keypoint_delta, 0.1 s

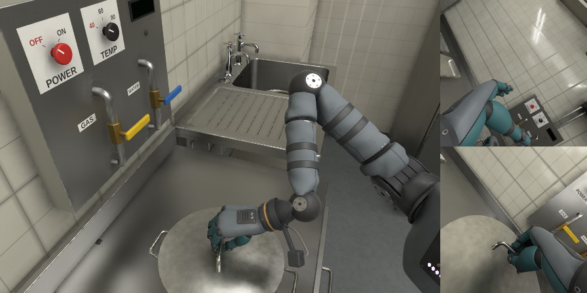R 0 600 438, -34 93 15, -94 -34 -1, 0, tips 15 41 124, 21 54 125, 5 49 125, -12 54 120, -28 49 109. L 254 209 162, -53 -17 83, 84 3 54, 96, tips 15 12 123, 21 -106 124, 4 -106 125, -13 -107 122, -28 -104 102. Camera 794, 0 59 81, 100 0 0

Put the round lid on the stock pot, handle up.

R501500500500500499500500499t500498500i500502500m500503500r500503500l501503500 L500500500500500500500499500
